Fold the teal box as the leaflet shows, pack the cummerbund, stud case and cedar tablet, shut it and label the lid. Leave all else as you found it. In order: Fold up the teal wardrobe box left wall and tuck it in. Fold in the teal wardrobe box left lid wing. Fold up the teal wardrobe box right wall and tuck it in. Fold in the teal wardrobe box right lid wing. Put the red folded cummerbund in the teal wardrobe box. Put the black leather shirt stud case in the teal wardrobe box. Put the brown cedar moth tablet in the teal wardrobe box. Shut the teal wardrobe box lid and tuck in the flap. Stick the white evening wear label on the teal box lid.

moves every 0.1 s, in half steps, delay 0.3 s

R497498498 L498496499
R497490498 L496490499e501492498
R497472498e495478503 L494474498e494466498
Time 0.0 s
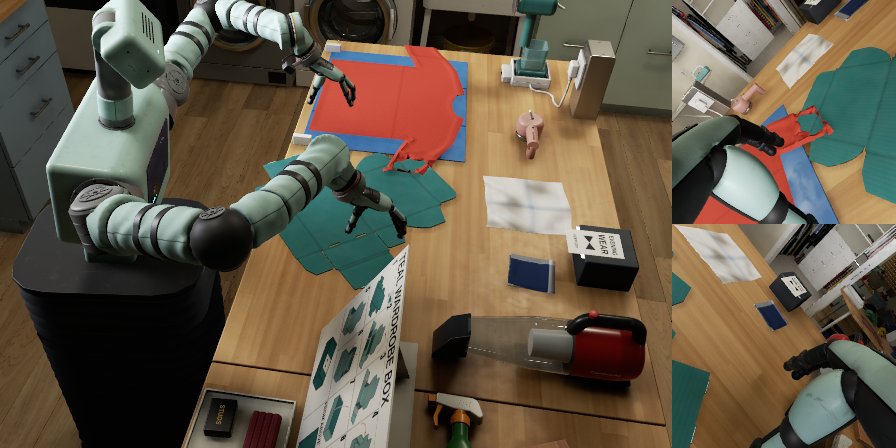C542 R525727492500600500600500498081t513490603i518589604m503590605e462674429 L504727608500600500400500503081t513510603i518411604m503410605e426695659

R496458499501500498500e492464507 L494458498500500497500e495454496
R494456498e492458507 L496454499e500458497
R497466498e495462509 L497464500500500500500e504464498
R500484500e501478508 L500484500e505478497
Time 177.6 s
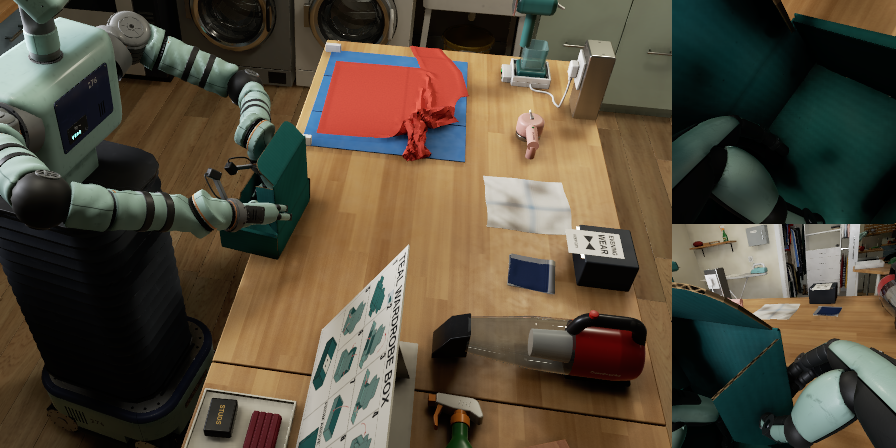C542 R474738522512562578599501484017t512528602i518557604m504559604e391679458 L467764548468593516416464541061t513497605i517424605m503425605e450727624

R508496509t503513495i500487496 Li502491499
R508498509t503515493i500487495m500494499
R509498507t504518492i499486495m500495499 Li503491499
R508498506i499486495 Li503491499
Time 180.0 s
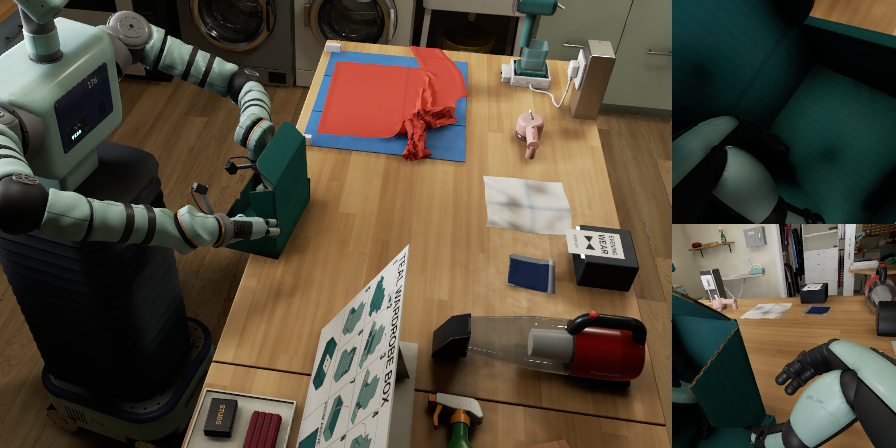C542 R468739509512562578599501484043t513512604i518567606m503567605e382677452 L467764549468593515416464541061t513497605i518424606m504425606e450727624

R508494499499504494500 Lm500499500
R515492497497506490500 Li500491500m500499501
R521488489497510488500
R526484480497514485500
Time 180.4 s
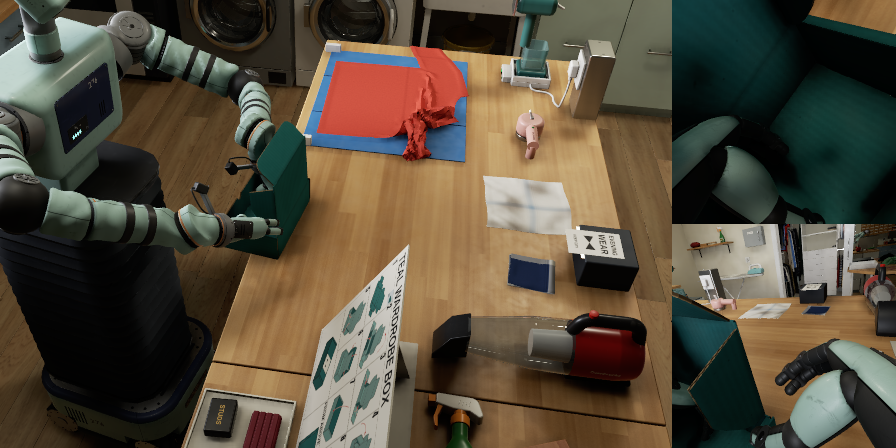C542 R469738509514562578599499483043t512512604i518567606m503567605e381678451 L467764549467593516416464541061t513497605i518424604m504425605e450727624

R528482468492520484500
R526482451490524484500e471550479
R522482433487528487500e466562478
R511486415482530494500e456562478
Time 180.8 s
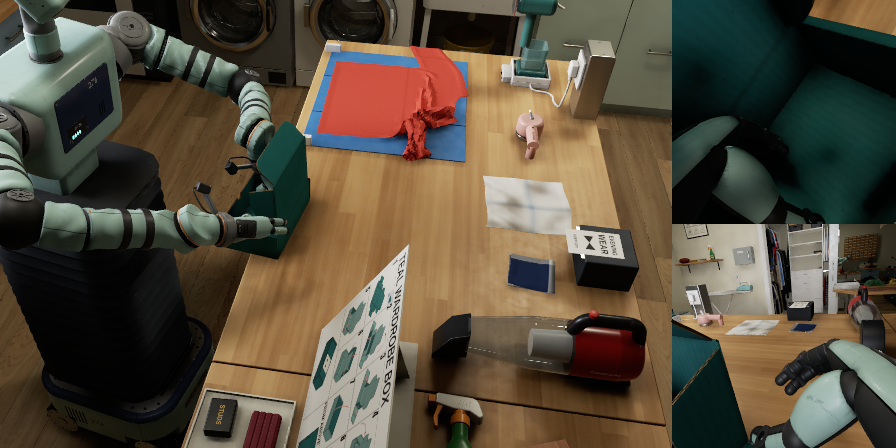C542 R474735504529562573595487473043t512512604i518567606m503567605e379685448 L467764548468593516416464541061t513497605i518424605m503425605e450727624

R498490396477530500500e452558480
R482494384475530506500e444556481
R463500376473528512500e438554484
R444502374472522519500e432546487
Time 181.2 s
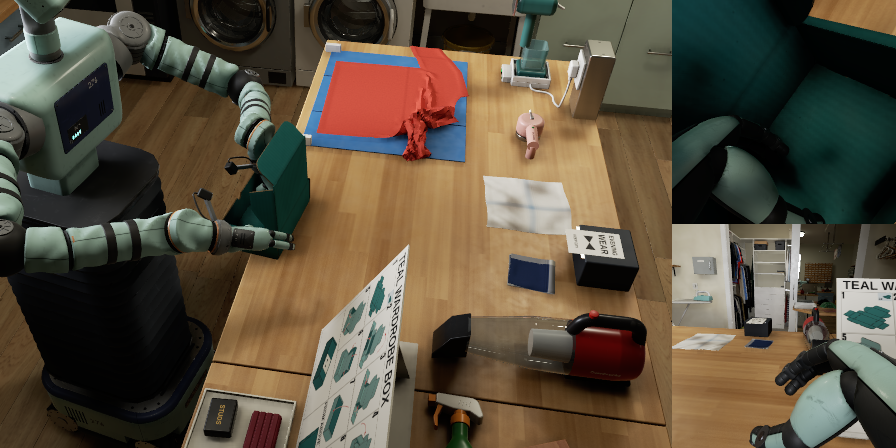C542 R477732485546569555587478455043t512512604i518567606m503567605e369697443 L467764548468593516416464541061t513497605i518424605m503425605e450727624

R426502375471516523500e429536490
R409500382473510527500e427530493 Li501491500m500498500
R399496392474504530500e430520495
R395494407475498531500e433512498
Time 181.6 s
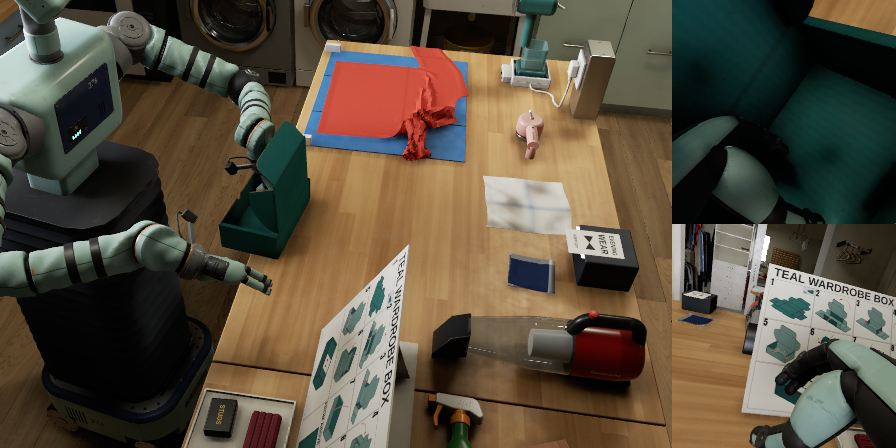C542 R464734456543585531581479446043t512512604i518567606m503567605e354707440 L467764548468593516416464541061t513497605i518424605m503425605e450727624

R396488422476494530500e439506500 Lm500501500
R400482436478490528500e445502502 Lm500501500
R407480450480486528500e452498503
R421480461484486523500e459494503 Li501491498
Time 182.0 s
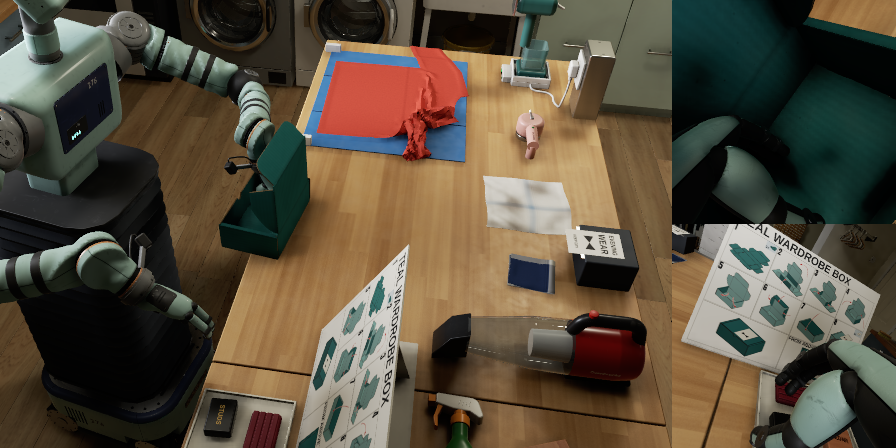C542 R439733434523596514586488450043t512512604i518567606m503567605e338710440 L467764548468593515416464541061t513497605i517424606m503423605e450727624

R436482472486488517500e468490502
R454482481489490514500e475494503 Li502491498
R470488489494492511500e489494501
R488492496497496508500e494496501 Li502492499
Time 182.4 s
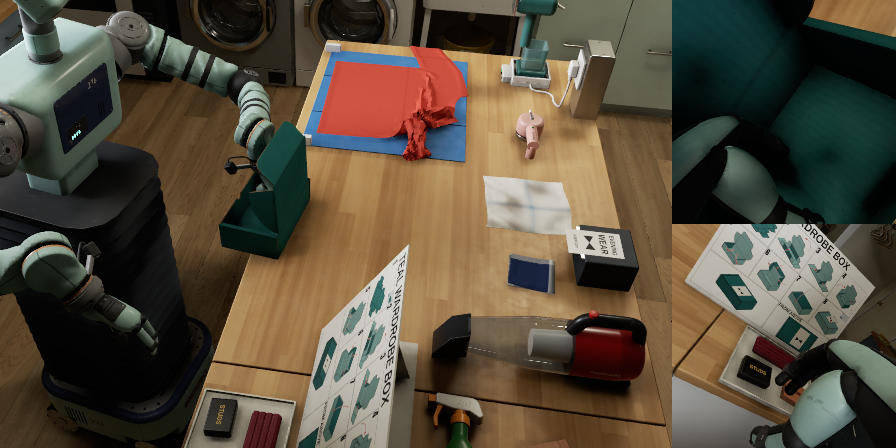C542 R420729424505600503592497460043t512512604i518567606m503567605e327709441 L467764548468593515416464541061t513497605i517424606m503424605e450727624

R498496499498500503500e500500500
Re500500500
R503498502
hold
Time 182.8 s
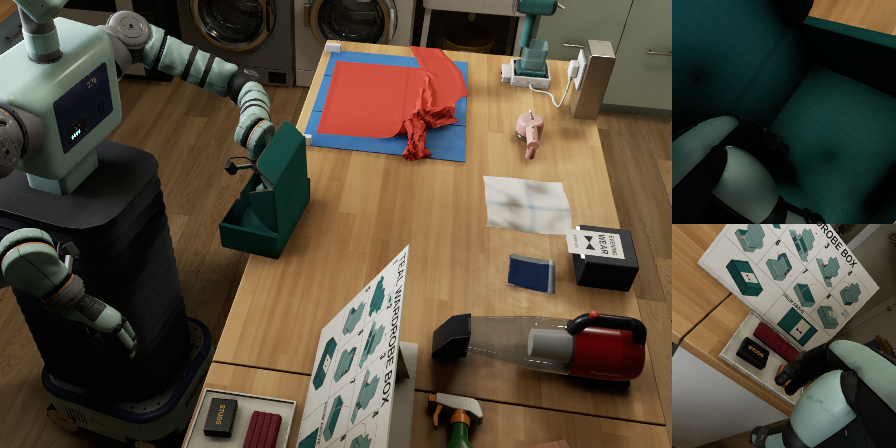C542 R415728422500600500593500464043t512512604i518567606m503567605e326709441 L467764548468593516416464541061t513497605i518424605m503424605e450727624

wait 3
R503496502
hold
hold
Rt500498500i500502499m500502500 L491498505502500504500t500501499i501490499m500498500
Rt500493500i500507499m500507500 L484476500500498497500t500503500i501488499m500496500
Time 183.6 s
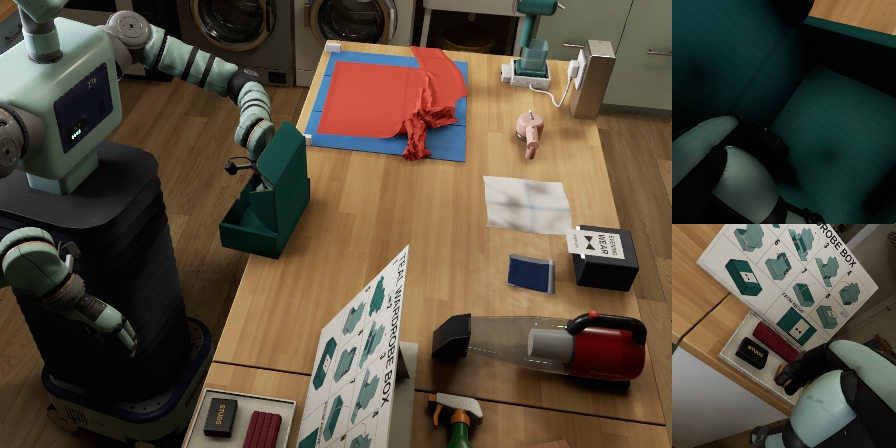C542 R415727422500600500593500463043t512512604i518567606m503567605e326708441 L467764548468593516416464541061t513497605i518424605m503424605e450727624

Rt500487500i500513500m500513500 L482466484494492488500i501493499
L478472467491486480500i499504501
Rm500507500 L479482468490482474500i499507501
Ri500502500 L485490478491482473500i499506501
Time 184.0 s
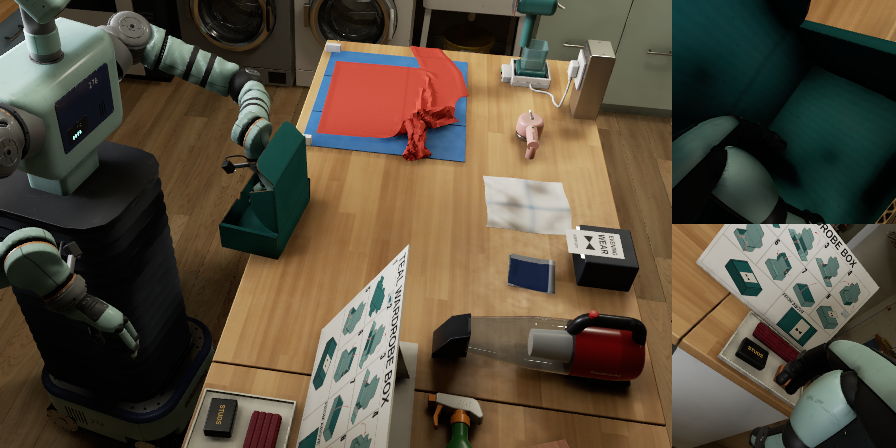C542 R416728422500600500593500463051t512508604i518571605m503571605e326708441 L465761547470594514415467540069t513499604i519414604m503422605e451725624

L495498491493480474500
R500498503 L504504498493478474500
L511508499493478474500
L517512498494482475500
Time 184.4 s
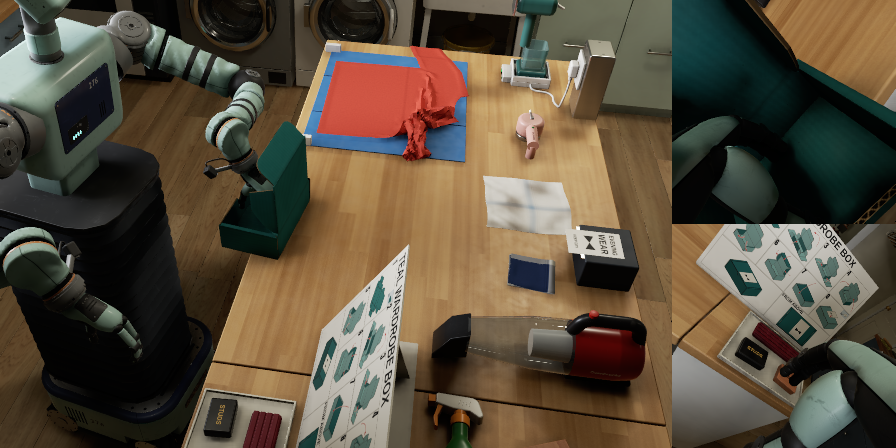C542 R416727422500600500593500463069t512499604i518580605m503580605e326708441 L462758541489599504405488530068t513500605i518420605m503421605e451725620

L535512495494488475500
L553508491496494476500
L563504491498498480500
L567502492498500486500
